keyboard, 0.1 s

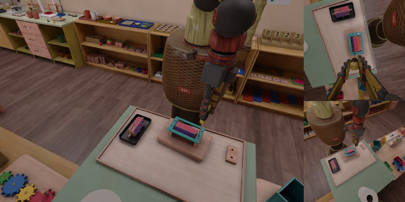R 172 377 394, -1 100 0, 60 0 80, 24. Camera 1312, 0 65 76, 100 0 0

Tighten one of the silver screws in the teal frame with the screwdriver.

> e12 x9
